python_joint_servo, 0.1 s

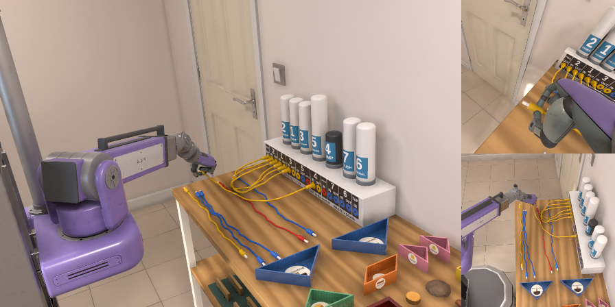R joints -45 76 57 -17 -40 53, 516 457 41, -5 27 -96, 99 14 -1, 0, tips 18 37 104, 20 59 104, 7 32 69, -8 28 62, -17 31 54. Torso joints 707. Base. Camera -8 -1036 767, 37 85 -38, 89 -44 -11
arm.servo_j([-0.791, 1.334, 0.057, -0.298, -0.690, 0.918])
arm.gripper.move(0.000)
arm.move_thumb(0.018, 0.037, 0.104)
arm.move_index(0.020, 0.059, 0.104)
arm.move_middle(0.007, 0.032, 0.069)
arm.move_ring(-0.008, 0.028, 0.062)
arm.move_little(-0.017, 0.031, 0.054)
torso.move(0.707)
base.move(0.000, 0.000, 0.000)

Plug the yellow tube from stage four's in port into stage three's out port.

arm.servo_j([-0.772, 1.376, 0.059, -0.391, -0.809, 1.128])
arm.move_thumb(0.019, 0.050, 0.095)
arm.move_index(0.021, 0.045, 0.096)
arm.move_middle(0.007, 0.032, 0.068)
arm.move_little(-0.016, 0.031, 0.056)
